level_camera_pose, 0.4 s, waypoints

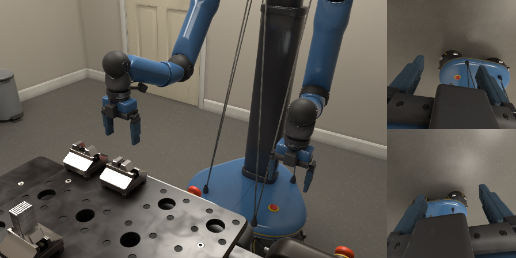R -203 513 896, 0 100 0, -86 0 52, 94. L 296 599 800, 0 100 0, -85 0 52, 94. Camera 1277, 1 48 88, 100 -3 0
R449628474500600500414500552094 L574650450500600500415500552094

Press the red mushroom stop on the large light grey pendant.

R449636474 L574657450
